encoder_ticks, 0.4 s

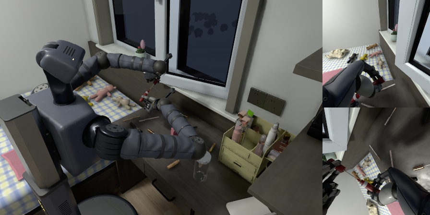R joints 66 38 -76 107 84 -32 135, 524 61 192, -1 100 8, 46 8 -89, 11, tips 15 31 124, 24 58 125, 7 58 125, -10 43 56, -22 42 51. L joints 103 3 -99 70 64 -115 157, 639 65 262, 47 8 -88, 2 -100 -8, 12, tips 15 -31 125, 24 -59 126, 6 -59 125, -10 -43 56, -22 -42 51. Torso joints 605. Base. Camera -239 -703 880, 63 52 -57, 64 -77 0
2799,2485,1178,3260,3000,1681,3587,11,15,31,124,24,58,125,7,58,125,-10,43,56,-22,42,51,3225,2080,922,2848,2773,740,3838,12,15,-31,125,24,-59,126,6,-59,125,-10,-43,56,-22,-42,51,605,0,0,2048

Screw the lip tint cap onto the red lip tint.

2800,2485,1178,3261,2999,1681,3588,0,17,48,119,22,49,122,6,51,122,-10,44,56,-21,41,51,3234,2092,903,2900,2806,738,3883,0,17,-49,119,22,-51,123,6,-51,122,-10,-42,56,-21,-41,52,605,0,0,2048
